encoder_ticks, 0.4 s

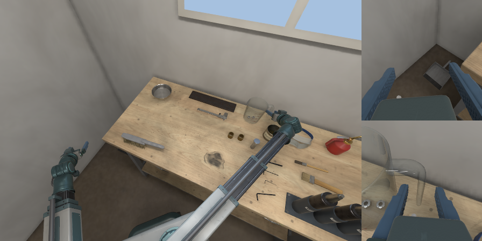R joints 69 172 172 43 -55 -56, 491 -946 91, 73 -34 -59, -44 -90 -3, 39. L joints 3 2 19 0 -35 -1, 666 200 97, 82 4 -57, 4 -100 0, 80. Torso joints 644. Camera 82 -222 921, 54 -17 -82, -34 -94 -3
2833,172,172,2542,1427,1409,39,2082,2,19,2054,1649,2039,80,644

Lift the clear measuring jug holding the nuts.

2817,182,182,2534,1438,1424,39,2082,2,19,2054,1649,2039,80,644
